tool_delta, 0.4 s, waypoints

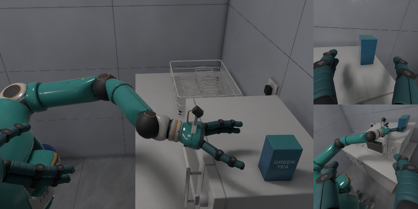R -222 367 401, 55 42 72, 72 22 -66, 126, tips 0 -75 146, 12 74 147, -12 74 147. L 205 477 542, 97 11 -20, -20 -2 -98, 126, tips 0 75 145, 12 -74 147, -12 -74 146. Camera 829, 0 55 84, 100 0 0

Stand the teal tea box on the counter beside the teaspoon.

R482509514500498502500 L505500498500501500500t500500500i500501500m500500500
